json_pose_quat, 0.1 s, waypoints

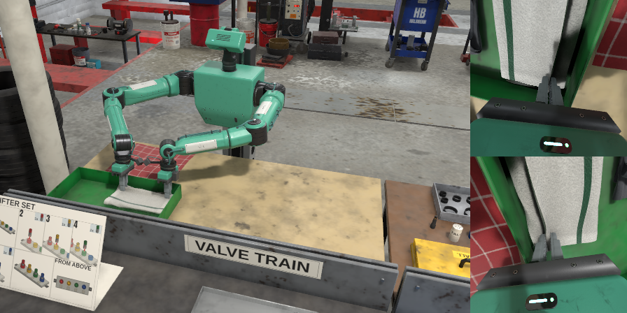R 737 -232 32, 19 1 -98, 98 7 19, 9. L 719 -24 34, 19 2 -98, -98 -7 -19, 4. Base. Camera 1964 732 1094, -80 -29 -52, -35 94 1
{"right": {"position": [0.737, -0.232, 0.032], "rotation": [0.065, 0.679, 0.728, 0.068], "gripper": 0.009}, "left": {"position": [0.719, -0.024, 0.034], "rotation": [0.073, -0.728, 0.679, -0.064], "gripper": 0.004}, "base": [0.000, 0.000, 0.000]}

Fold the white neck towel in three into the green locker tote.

{"right": {"gripper": 0.022}, "left": {"position": [0.720, -0.024, 0.035], "rotation": [0.074, -0.727, 0.679, -0.067], "gripper": 0.022}}
